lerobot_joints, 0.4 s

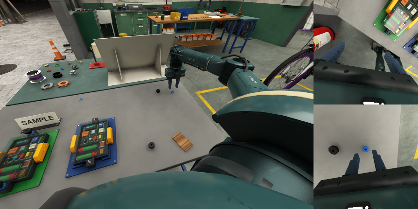R joints 75 58 -76 59 -97 87 20, 523 -499 51, -1 0 -100, -34 -94 0, 36. L joints -24 119 26 97 116 -85 19, 421 416 237, 0 0 -100, 0 -100 0, 110. Torso joints 398. Base. Head -37 44. Camera 95 -49 479, 58 -43 -69, -60 -80 0
{"right_j1.pos": 74.7, "right_j2.pos": 58.0, "right_j3.pos": -76.2, "right_j4.pos": 59.0, "right_j5.pos": -97.1, "right_j6.pos": 87.1, "right_j7.pos": 20.4, "right_grip.pos": 33, "left_j1.pos": -24.2, "left_j2.pos": 119.2, "left_j3.pos": 25.7, "left_j4.pos": 97.2, "left_j5.pos": 116.1, "left_j6.pos": -85.5, "left_j7.pos": 18.7, "left_grip.pos": 100, "t1.pos": 397.6, "forward.pos": 0.0, "left.pos": 0.0, "turn_left.pos": 0.0, "pan.pos": -36.7, "tilt.pos": 44.0}

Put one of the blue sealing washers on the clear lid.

{"right_j1.pos": 74.2, "right_j2.pos": 57.9, "right_j3.pos": -76.2, "right_j4.pos": 58.9, "right_j5.pos": -97.0, "right_j6.pos": 86.4, "right_j7.pos": 20.2, "right_grip.pos": 33, "left_j1.pos": -24.2, "left_j2.pos": 119.2, "left_j3.pos": 25.7, "left_j4.pos": 97.2, "left_j5.pos": 116.2, "left_j6.pos": -85.5, "left_j7.pos": 18.7, "left_grip.pos": 100, "t1.pos": 397.6, "forward.pos": 0.0, "left.pos": 0.0, "turn_left.pos": 0.0, "pan.pos": -36.6, "tilt.pos": 44.0}
